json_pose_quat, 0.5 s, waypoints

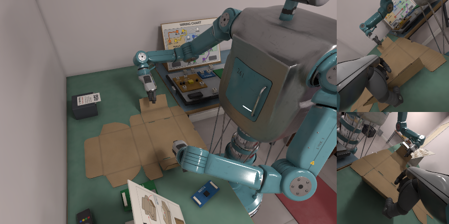R 418 -319 64, 1 10 -99, 5 99 10, 29, tips 16 17 107, 16 78 108, 6 44 74. L 437 73 63, 0 -11 -99, 5 99 -11, 29, tips 15 -16 107, 16 -78 108, 6 -44 74. Base. Camera 662 467 728, -29 -68 -67, -92 39 1
{"right": {"position": [0.418, -0.319, 0.064], "rotation": [0.003, 0.024, 0.998, 0.051], "gripper": 0.029, "thumb": [0.016, 0.017, 0.107], "index": [0.016, 0.078, 0.108], "middle": [0.006, 0.044, 0.074]}, "left": {"position": [0.437, 0.073, 0.063], "rotation": [0.000, 0.023, 0.998, -0.053], "gripper": 0.029, "thumb": [0.015, -0.016, 0.107], "index": [0.016, -0.078, 0.108], "middle": [0.006, -0.044, 0.074]}, "base": [0.000, 0.000, 0.000]}

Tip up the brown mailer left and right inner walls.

{"right": {"position": [0.417, -0.334, 0.059], "rotation": [0.002, 0.025, 0.998, 0.054], "gripper": 0.030, "thumb": [0.016, 0.016, 0.107], "middle": [0.006, 0.044, 0.075]}, "left": {"position": [0.438, 0.089, 0.059], "rotation": [0.001, 0.024, 0.998, -0.054], "thumb": [0.016, -0.016, 0.107], "index": [0.016, -0.079, 0.108], "middle": [0.006, -0.044, 0.075]}}
